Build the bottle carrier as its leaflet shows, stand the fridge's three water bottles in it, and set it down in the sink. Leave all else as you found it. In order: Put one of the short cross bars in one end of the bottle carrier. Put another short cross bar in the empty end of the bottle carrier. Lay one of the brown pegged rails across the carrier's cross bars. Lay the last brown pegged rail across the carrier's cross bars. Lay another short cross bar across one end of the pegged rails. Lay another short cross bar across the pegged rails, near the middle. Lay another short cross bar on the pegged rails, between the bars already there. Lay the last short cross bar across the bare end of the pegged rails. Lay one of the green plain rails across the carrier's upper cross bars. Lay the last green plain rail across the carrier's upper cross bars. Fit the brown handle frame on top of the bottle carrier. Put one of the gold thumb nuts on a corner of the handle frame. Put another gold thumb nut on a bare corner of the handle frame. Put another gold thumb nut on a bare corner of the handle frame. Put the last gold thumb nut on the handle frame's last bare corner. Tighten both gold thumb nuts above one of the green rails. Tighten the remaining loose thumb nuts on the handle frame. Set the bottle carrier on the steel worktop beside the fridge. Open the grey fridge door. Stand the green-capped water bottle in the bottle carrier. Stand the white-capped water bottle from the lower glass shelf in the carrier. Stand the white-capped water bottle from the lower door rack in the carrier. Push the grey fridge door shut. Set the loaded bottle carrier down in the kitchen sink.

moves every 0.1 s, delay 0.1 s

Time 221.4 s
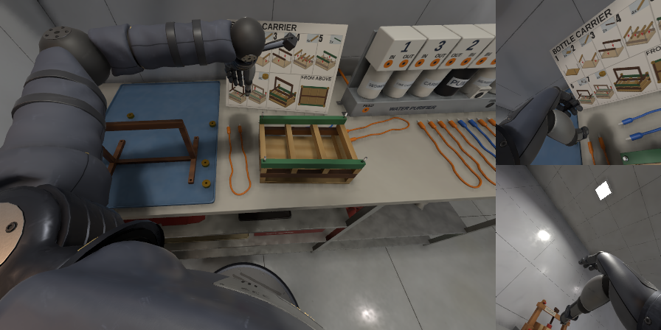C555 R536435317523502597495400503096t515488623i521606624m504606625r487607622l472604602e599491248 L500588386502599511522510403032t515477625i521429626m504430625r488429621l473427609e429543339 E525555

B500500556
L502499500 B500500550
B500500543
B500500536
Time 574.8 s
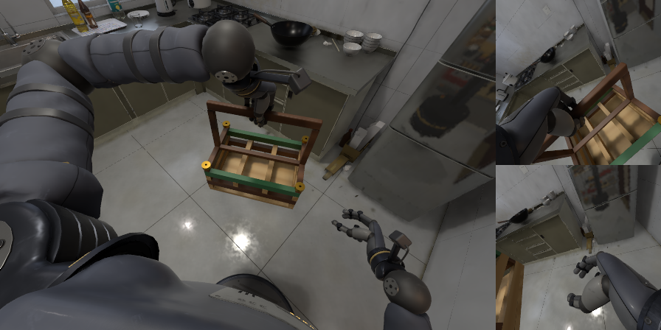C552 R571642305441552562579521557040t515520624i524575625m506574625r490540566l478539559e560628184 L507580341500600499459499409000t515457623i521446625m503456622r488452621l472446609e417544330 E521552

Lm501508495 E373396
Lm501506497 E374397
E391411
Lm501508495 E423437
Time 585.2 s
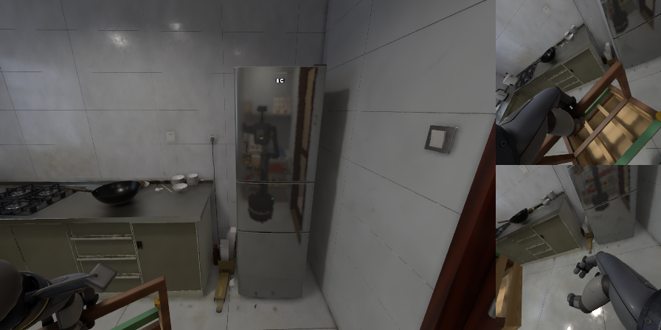C517 R501656328415552504517521596040t515520624i524575625m506574625r490540566l478539559e577641232 L429593309500600499533499406000t516457623i522445625m505456622r487454621l472450609e373557239 E477516

hold
hold
hold
hold
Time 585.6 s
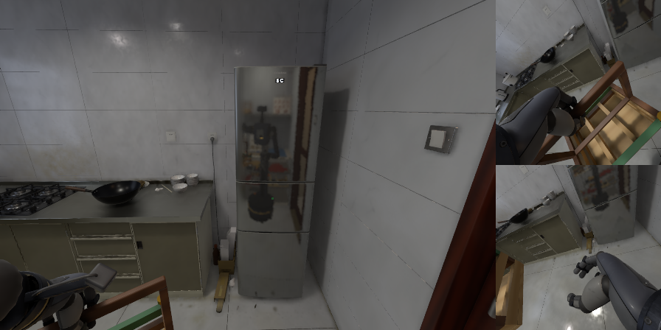C517 R501656328415552504517521596040t515520624i524575625m506574625r490540566l478539559e577641232 L429593309500600500533500406000t516457624i523445625m505456623r487453621l472450609e373557239 E477516

hold
hold
hold
hold
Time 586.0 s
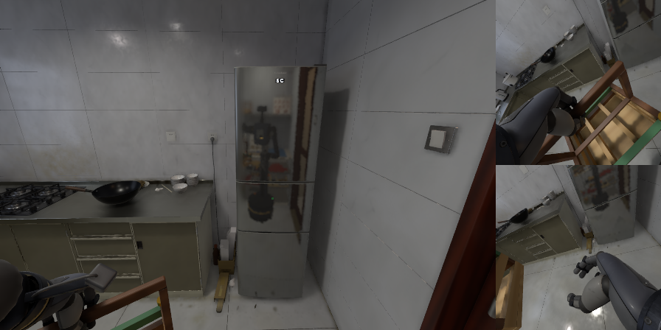C517 R501656328415552504517521596040t515520624i524575625m506574625r490540566l478539559e577641232 L429593309500600500533499406000t516457624i523445625m505456623r487453621l472450609e373557239 E477516

hold
Lm500505497l504503499
hold
hold
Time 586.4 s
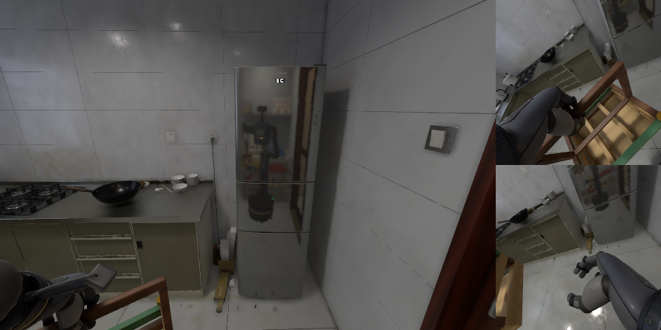C517 R501656328415552504517521596040t515520624i524575625m506574625r490540566l478539559e577641232 L429593309500600500533500406000t516457624i523445625m505456623r487453621l472450609e373557239 E477516

Lm501506496l503504498
hold
Lt497473486m502509494
hold
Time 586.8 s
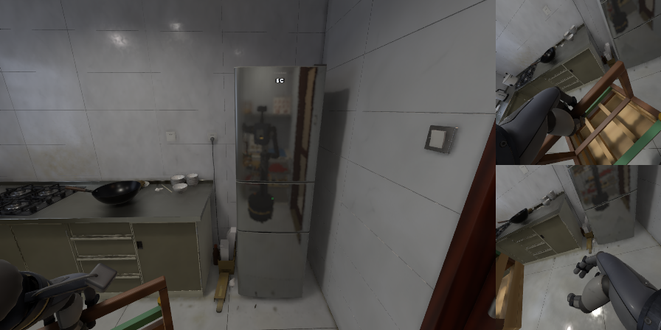C517 R501656328415552504517521596040t515520624i524575625m506574625r490540566l478539559e577641232 L429593309500600500533500406000t516457623i523445625m503456622r487453621l473449609e373557239 E477516

hold
Lm501507495r501502499l502503498
hold
Lm501506496
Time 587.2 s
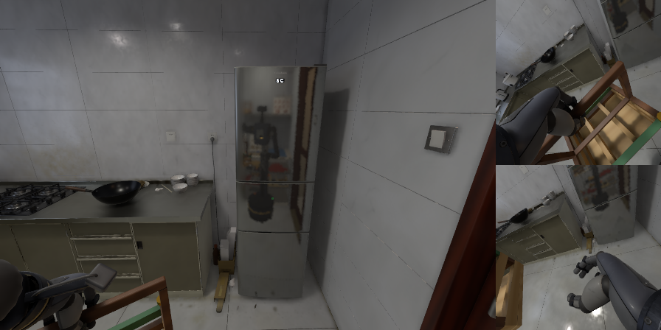C517 R501656328415552504517521596040t515520624i524575625m506574625r490540566l478539559e577641232 L429593309500600500533500406000t516457624i523445625m504456622r487453621l473450609e373557239 E477516

Lm500504498r501503498l503502499
hold
Lm501507496
hold
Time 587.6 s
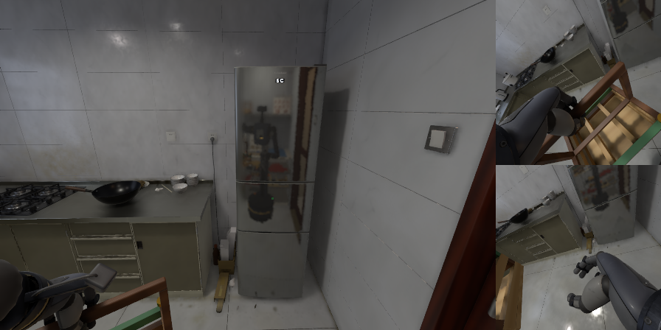C517 R501656328415552504517521596040t515520624i524575625m506574625r490540566l478539559e577641232 L429593309500600500533500406000t516457623i523445625m504456622r488454620l473449609e373557239 E477516

hold
Lm501506496r500502499l502503499
hold
Lm501507495
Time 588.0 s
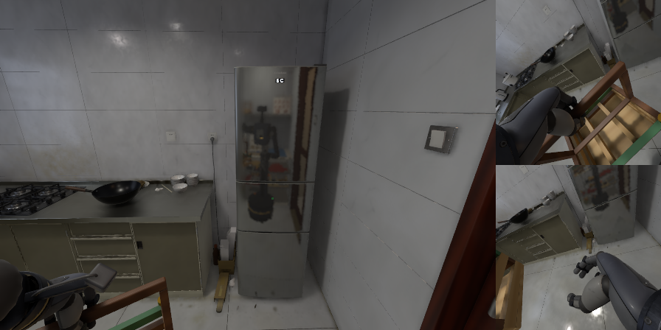C517 R501656328415552504517521596040t515520624i524575625m506574625r490540566l478539559e577641232 L429593309500600500533500406000t516457623i523445625m504456622r488453620l473448609e373557239 E477516

Lm502509494
hold
Li496516493m501505497
hold
